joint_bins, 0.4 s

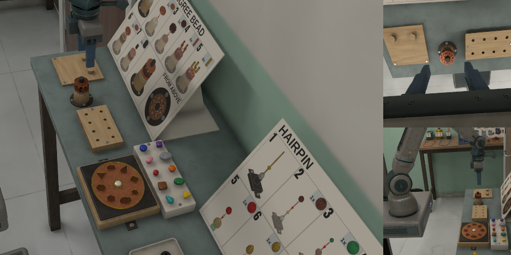R joints -24 23 7 113 -4 45 35, 453 224 153, 0 0 -100, -4 -100 0, 60. Torso joints 562. Base. Camera 105 -792 984, 41 59 -70, 88 -45 15

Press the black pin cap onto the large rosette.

done
